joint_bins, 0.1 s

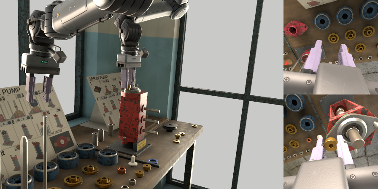R joints 52 32 -99 114 -74 -42 160, 253 -117 282, 0 0 -100, 14 -99 0, 26. L joints -43 6 -2 127 9 -81 -7, 200 276 276, 6 7 -100, -7 -99 -7, 36. Torso joints 736. Base. Camera -564 612 452, 70 -69 -18, -70 -72 7

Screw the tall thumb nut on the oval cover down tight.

128 128 128 128 128 128 128 112 128 128 128 128 128 128 128 98 128 128 128 128
